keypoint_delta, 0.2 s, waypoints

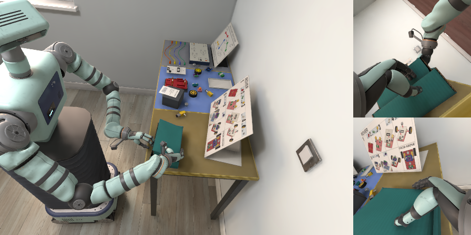R 54 800 522, -12 42 90, 91 41 -7, 81, tips 13 -8 103, 18 89 104, 3 90 105. L -59 817 537, 76 60 -26, -61 79 4, 26, tips 13 -21 105, 18 -57 105, 3 -61 105. Base. Camera 1691, 7 74 67, 100 -9 0

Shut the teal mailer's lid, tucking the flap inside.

R493503495523514501501493498t491504500i500499501m500489501 L486494504496505500502498499t500500500i500500500m500494501 B500500500
